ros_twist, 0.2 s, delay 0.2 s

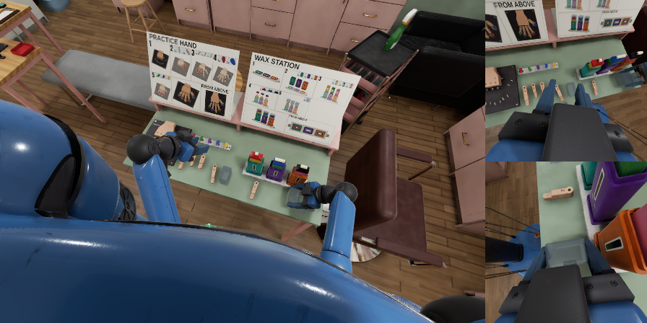R 407 -101 53, -2 64 -77, 100 3 0, 69. L 396 271 301, 62 -25 -74, -37 -93 0, 40. Base. Camera 90 19 902, 43 14 -89, 31 -95 0

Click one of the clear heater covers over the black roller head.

right_twist: {linear: {x: 0.032, y: 0.004, z: 0.259}, angular: {x: -0.01, y: -0.01, z: -0.65}}
right_gripper: {position: 0.060}
left_twist: {linear: {x: 0.000, y: 0.000, z: 0.000}, angular: {x: 0.00, y: 0.00, z: 0.00}}
left_gripper: {position: 0.040}
cmd_vel: {linear: {x: 0.000, y: 0.000}, angular: {z: 0.00}}
